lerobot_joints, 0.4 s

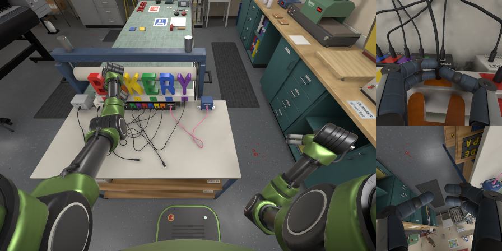R joints 43 7 134 -11 -104 -120, 423 -486 176, 49 11 -86, 11 98 19, 18, tips 0 -18 130, 12 17 130, -12 17 130. L joints 13 54 45 -34 -86 -108, 746 423 105, 3 -7 -100, 8 99 -7, 2, tips 0 8 125, 12 -11 130, -12 -11 131. Torso joints 585. Base. Head 0 55. Camera 105 0 760, 57 0 -82, 0 -100 0
{"right_j1.pos": 42.9, "right_j2.pos": 6.7, "right_j3.pos": 134.5, "right_j4.pos": -11.0, "right_j5.pos": -103.7, "right_j6.pos": -120.0, "right_grip.pos": 14, "right_thumb_x.pos": 0.0, "right_thumb_y.pos": -17.9, "right_thumb_z.pos": 129.6, "right_index_x.pos": 11.5, "right_index_y.pos": 16.9, "right_index_z.pos": 130.2, "right_middle_x.pos": -11.5, "right_middle_y.pos": 16.9, "right_middle_z.pos": 130.0, "left_j1.pos": 12.7, "left_j2.pos": 53.9, "left_j3.pos": 45.1, "left_j4.pos": -33.8, "left_j5.pos": -85.8, "left_j6.pos": -108.1, "left_grip.pos": 1, "left_thumb_x.pos": 0.0, "left_thumb_y.pos": 7.9, "left_thumb_z.pos": 124.9, "left_index_x.pos": 11.5, "left_index_y.pos": -10.9, "left_index_z.pos": 129.8, "left_middle_x.pos": -11.5, "left_middle_y.pos": -11.3, "left_middle_z.pos": 131.2, "t1.pos": 585.2, "forward.pos": 0.0, "left.pos": 0.0, "turn_left.pos": 0.0, "pan.pos": -0.1, "tilt.pos": 55.0}

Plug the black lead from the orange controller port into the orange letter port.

{"right_j1.pos": 42.9, "right_j2.pos": 6.7, "right_j3.pos": 134.5, "right_j4.pos": -10.9, "right_j5.pos": -103.7, "right_j6.pos": -120.0, "right_grip.pos": 14, "right_thumb_x.pos": 0.0, "right_thumb_y.pos": -18.0, "right_thumb_z.pos": 129.4, "right_index_x.pos": 11.5, "right_index_y.pos": 17.6, "right_index_z.pos": 130.3, "right_middle_x.pos": -11.5, "right_middle_y.pos": 17.6, "right_middle_z.pos": 130.2, "left_j1.pos": 12.7, "left_j2.pos": 53.5, "left_j3.pos": 45.9, "left_j4.pos": -33.8, "left_j5.pos": -86.2, "left_j6.pos": -108.3, "left_grip.pos": 11, "left_thumb_x.pos": 0.0, "left_thumb_y.pos": 17.8, "left_thumb_z.pos": 129.5, "left_index_x.pos": 11.5, "left_index_y.pos": -16.4, "left_index_z.pos": 130.4, "left_middle_x.pos": -11.5, "left_middle_y.pos": -16.0, "left_middle_z.pos": 130.3, "t1.pos": 585.2, "forward.pos": 0.3, "left.pos": 0.0, "turn_left.pos": 0.0, "pan.pos": 0.0, "tilt.pos": 55.0}
